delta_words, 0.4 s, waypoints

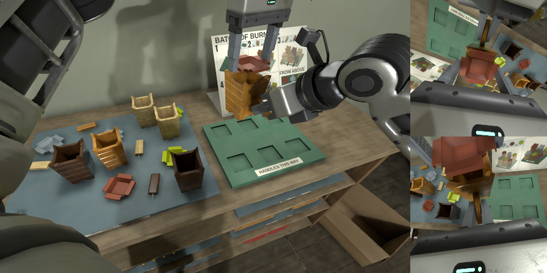R 124 249 338, -37 71 60, 86 2 50, 13. L 95 168 393, -2 100 -2, -86 -2 -50, 77. Base. Head 26 45. Camera 1339, 0 71 71, 100 0 0

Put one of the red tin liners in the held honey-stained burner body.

R right 0 tipaway 0 close 13 L left 1 down 14 near 1 tipright 1 close 4 B500500500
